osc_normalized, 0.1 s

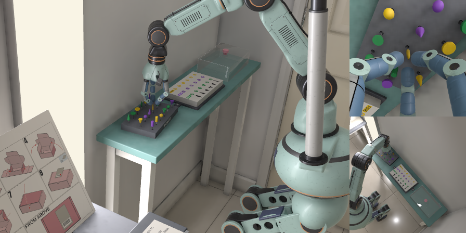R 464 235 74, 0 0 -100, 99 15 0, 12, tips 0 -14 147, 12 7 147, -12 7 147. Base. Camera -288 1576 872, 39 -78 -49, -87 -48 9

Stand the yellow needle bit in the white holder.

[0.002, 0.002, -0.033, 0.000, 0.000, 0.000, 0.83, 0.000, 0.000, 0.000, 0.000, 0.000, 0.000, 0.000, 0.000, 0.000, 0.000, 0.000, 0.000]
